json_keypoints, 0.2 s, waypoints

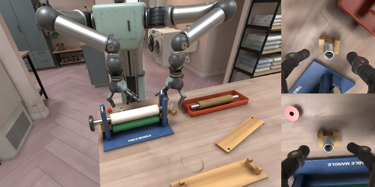R 422 33 81, -1 0 -100, -38 93 0, 60, tips 0 -40 145, 23 101 131, 0 38 147, -23 101 131. L 381 323 80, 0 0 -100, 59 81 -1, 60, tips 0 40 145, 23 -98 133, 0 -38 147, -23 -101 130. Base. Camera 1071 243 544, -85 -12 -52, -11 99 -5
{"right": {"points": [423.0, 33.0, 200.7, 437.4, -3.9, 80.5, 407.0, 70.3, 80.8], "thumb": [0.0, -39.6, 144.7], "index": [23.0, 100.7, 130.9], "middle": [0.0, 38.3, 146.5], "ring": [-23.0, 100.7, 131.0]}, "left": {"points": [381.4, 323.5, 200.4, 404.5, 355.1, 80.2, 357.7, 290.8, 80.6], "thumb": [0.0, 39.7, 144.8], "index": [23.0, -97.9, 133.3], "middle": [0.0, -37.5, 146.5], "ring": [-23.0, -101.3, 130.4]}, "base": [0.0, 0.0, 0.000]}

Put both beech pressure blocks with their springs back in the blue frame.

{"right": {"points": [422.7, 33.8, 181.9, 437.2, -3.4, 61.8, 406.5, 71.4, 62.1], "thumb": [0.0, -40.0, 144.7], "index": [23.0, 102.8, 128.9], "middle": [0.0, 38.2, 146.6], "ring": [-23.0, 102.8, 128.9]}, "left": {"points": [381.7, 325.0, 182.4, 404.8, 356.8, 62.2, 357.8, 292.2, 62.6], "thumb": [0.0, 39.4, 145.0], "index": [23.0, -102.4, 128.8], "middle": [0.0, -38.6, 146.3], "ring": [-23.0, -103.3, 129.2]}, "base": [0.0, -0.1, 0.000]}
